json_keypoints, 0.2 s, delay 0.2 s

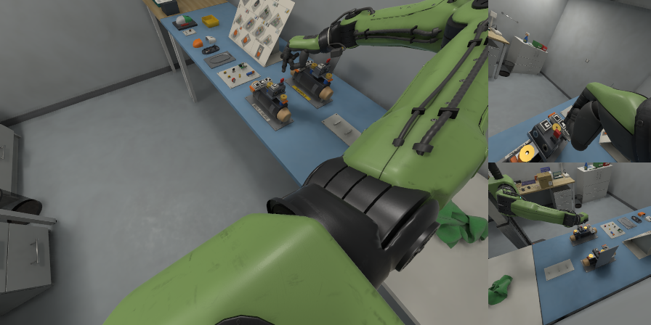R 527 -491 212, 26 22 -94, 86 40 33, 0, tips 21 44 80, 17 48 124, 6 44 75, -10 40 66. Base. Camera 105 -36 581, 40 -26 -88, -54 -84 0
{"arm": {"points": [495.9, -517.4, 324.8, 518.3, -494.6, 208.7, 535.4, -486.7, 215.3], "thumb": [21.0, 44.2, 80.4], "index": [17.2, 47.7, 124.3], "middle": [6.0, 43.6, 74.7], "ring": [-9.9, 40.0, 66.3]}, "base": [0.0, 0.0, 0.000]}

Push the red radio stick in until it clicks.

{"arm": {"points": [496.5, -518.5, 311.6, 518.7, -495.0, 195.6, 535.8, -487.0, 202.2], "thumb": [20.8, 43.8, 80.4], "index": [16.6, 48.3, 125.0], "middle": [6.1, 43.5, 74.6], "ring": [-9.5, 40.3, 66.1]}, "base": [0.1, 0.0, 0.000]}
